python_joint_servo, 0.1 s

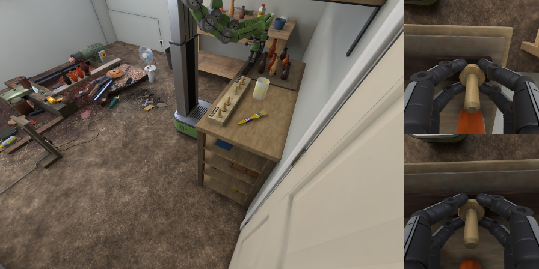R joints -51 35 11 54 137 124 98, 426 231 847, 0 0 -100, -1 100 0, 10, tips 20 -12 145, 18 14 145, -18 15 145, -18 -15 146. L joints 38 -9 61 49 135 127 7, 424 471 847, 0 0 -100, -1 100 0, 14, tips 19 15 145, 18 -14 146, -18 -14 145, -18 16 145. Torso joints 728. Base. Camera 734 -1265 1514, -31 59 -75, 88 48 1
right.servo_j([-0.893, 0.607, 0.188, 0.944, 2.390, 2.159, 1.704])
right.gripper.move(0.010)
right.move_thumb(0.020, -0.012, 0.145)
right.move_index(0.018, 0.014, 0.145)
right.move_middle(-0.018, 0.015, 0.145)
right.move_ring(-0.018, -0.015, 0.146)
left.servo_j([0.671, -0.151, 1.070, 0.854, 2.358, 2.212, 0.126])
left.gripper.move(0.014)
left.move_thumb(0.019, 0.015, 0.145)
left.move_index(0.018, -0.014, 0.146)
left.move_middle(-0.018, -0.014, 0.145)
left.move_ring(-0.018, 0.016, 0.145)
torso.move(0.728)
base.move(0.000, 0.000, 0.000)

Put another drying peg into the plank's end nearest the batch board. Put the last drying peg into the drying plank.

right.servo_j([-0.893, 0.600, 0.208, 0.954, 2.368, 2.194, 1.683])
right.gripper.move(0.001)
right.move_thumb(0.018, 0.007, 0.135)
right.move_index(0.018, -0.016, 0.129)
right.move_middle(-0.018, -0.014, 0.129)
right.move_ring(-0.018, 0.017, 0.128)
left.servo_j([0.670, -0.157, 1.095, 0.852, 2.341, 2.239, 0.109])
left.gripper.move(0.000)
left.move_thumb(0.019, 0.001, 0.139)
left.move_index(0.018, 0.008, 0.135)
left.move_middle(-0.018, 0.007, 0.136)
left.move_ring(-0.018, -0.007, 0.135)
